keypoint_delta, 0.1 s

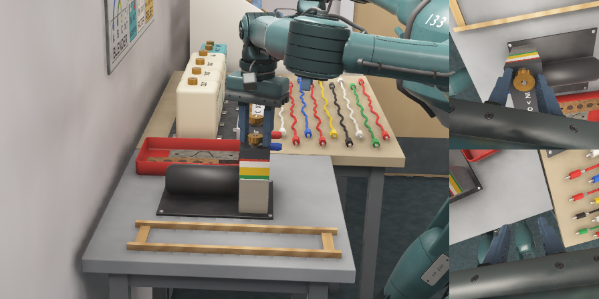R 190 425 1597, 0 100 -1, 20 1 98, 42. L 66 467 1337, -1 100 0, -90 -1 43, 36. Base. Camera 626, 1 35 94, 100 -1 0

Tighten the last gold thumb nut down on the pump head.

R500500500500500500500500500 L500500500532500484468499515 B500500500
